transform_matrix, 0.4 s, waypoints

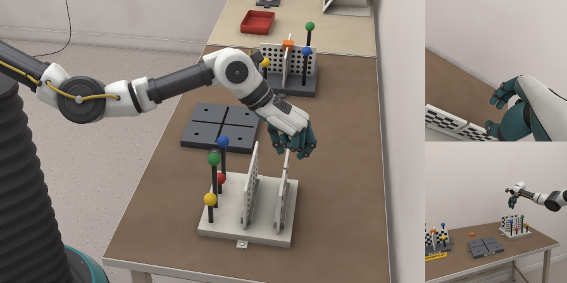R 493 -720 210, 6 -6 -100, 55 -83 8, 27, tips 15 26 124, 24 68 125, 6 67 125, -10 40 66, -22 39 60. Base. Camera -172 -1318 901, 48 63 -60, 78 -62 -3
matrix: 0.830 0.554 0.056 0.493 0.557 -0.829 -0.056 -0.720 0.016 0.078 -0.997 0.210; gripper: 0.027; thumb: 0.015 0.026 0.124; index: 0.024 0.068 0.125; middle: 0.006 0.067 0.125; ring: -0.010 0.040 0.066; little: -0.022 0.039 0.060
base: 0.000 0.000 0.000

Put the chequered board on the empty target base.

matrix: 0.773 0.635 -0.001 0.515 0.635 -0.773 0.000 -0.687 -0.001 0.000 -1.000 0.185; thumb: 0.015 0.025 0.124; middle: 0.006 0.068 0.125; ring: -0.010 0.040 0.067
